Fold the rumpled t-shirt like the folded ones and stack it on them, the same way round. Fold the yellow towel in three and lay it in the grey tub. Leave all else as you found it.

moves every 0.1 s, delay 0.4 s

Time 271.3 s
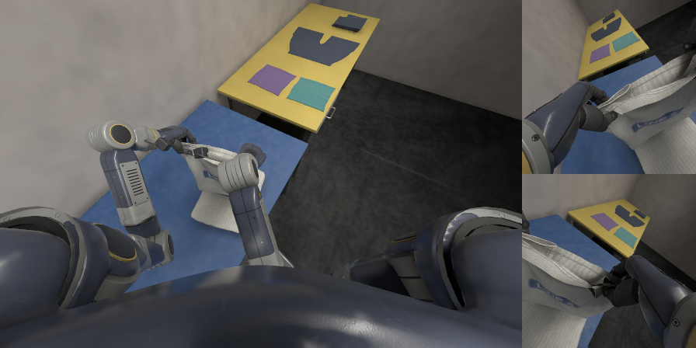C562 R487625320483598511532495595003t513540623i522557626m505558626r488554621l473553609e509612222 L440624334519598498469504405001t521457622i522439626m505443624r489452620l472446609e429626254 E500562

B446516500
B450515500
B458513500
B469509500
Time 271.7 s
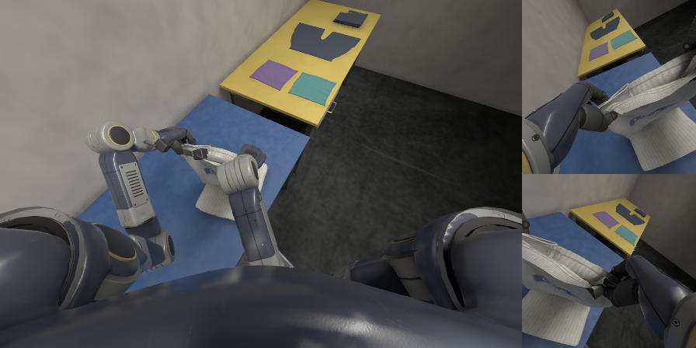C562 R487624320483598511531494595003t513540623i522557626m505558626r488554621l473553609e511612225 L440624333519598499469505405001t521457623i522439626m505443624r489452620l472446609e431626257 E500562

B482505500
hold
hold
hold
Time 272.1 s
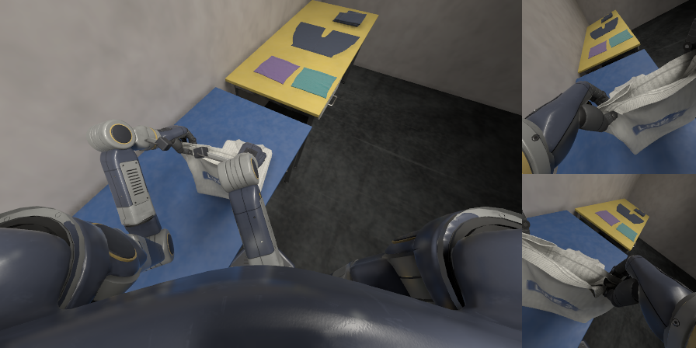C562 R487624322483598512532494595003t513540623i522557626m505558626r488554621l473553609e510612226 L440624335519598499469505405001t521457622i522439626m505443624r489452620l472446609e430626257 E500562

hold
hold
hold
hold
